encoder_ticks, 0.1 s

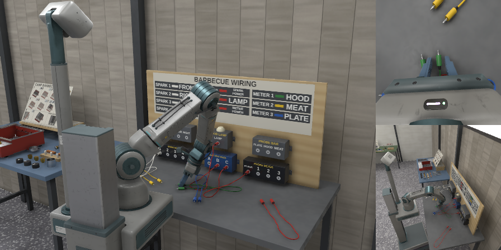R joints 44 53 37 112 -8 37 -114, 484 -16 18, -12 45 -88, 96 28 1, 32. Torso joints 550. Camera -1039 -737 773, 88 40 -27, 41 -91 -2
2546,2646,2473,3324,1952,2473,749,32,550

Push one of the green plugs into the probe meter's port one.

2546,2646,2473,3323,1952,2473,748,1,550
